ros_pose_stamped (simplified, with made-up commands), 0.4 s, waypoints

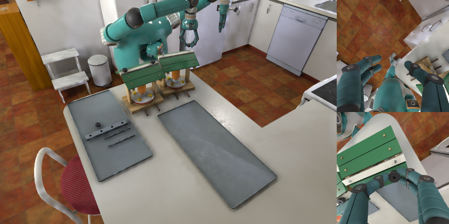R 388 112 300, 0 -1 -100, 56 83 -1, 17, tips 0 -16 145, 12 16 146, -12 19 146. L 343 400 317, 0 1 -100, 65 -76 0, 50, tips 0 34 146, 12 -33 146, -12 -33 146. Base. Camera 1319 -614 874, -61 39 -69, 53 85 0
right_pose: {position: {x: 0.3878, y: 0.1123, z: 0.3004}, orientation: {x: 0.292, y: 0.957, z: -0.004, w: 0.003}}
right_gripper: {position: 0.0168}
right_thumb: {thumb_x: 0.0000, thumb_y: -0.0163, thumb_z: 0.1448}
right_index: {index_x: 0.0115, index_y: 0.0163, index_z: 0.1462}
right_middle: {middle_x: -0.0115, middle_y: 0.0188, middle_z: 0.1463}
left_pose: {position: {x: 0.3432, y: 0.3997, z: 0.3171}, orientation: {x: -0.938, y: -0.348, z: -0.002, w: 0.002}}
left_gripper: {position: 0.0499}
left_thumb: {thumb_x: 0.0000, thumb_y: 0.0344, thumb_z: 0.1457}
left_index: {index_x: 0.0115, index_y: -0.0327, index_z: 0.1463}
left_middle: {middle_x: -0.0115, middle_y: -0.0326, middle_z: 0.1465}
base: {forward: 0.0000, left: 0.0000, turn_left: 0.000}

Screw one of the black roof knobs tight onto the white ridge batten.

right_pose: {position: {x: 0.3862, y: 0.1192, z: 0.2914}, orientation: {x: 0.280, y: 0.960, z: 0.001, w: 0.004}}
right_gripper: {position: 0.0024}
right_thumb: {thumb_x: 0.0000, thumb_y: -0.0032, thumb_z: 0.1397}
right_index: {index_x: 0.0115, index_y: 0.0074, index_z: 0.1429}
right_middle: {middle_x: -0.0115, middle_y: 0.0065, middle_z: 0.1423}
left_pose: {position: {x: 0.3437, y: 0.3994, z: 0.3174}, orientation: {x: -0.939, y: -0.343, z: -0.002, w: 0.002}}
left_gripper: {position: 0.0496}
left_thumb: {thumb_x: 0.0000, thumb_y: 0.0351, thumb_z: 0.1459}
left_index: {index_x: 0.0115, index_y: -0.0330, index_z: 0.1463}
left_middle: {middle_x: -0.0115, middle_y: -0.0324, middle_z: 0.1465}
base: {forward: 0.0000, left: 0.0002, turn_left: 0.000}
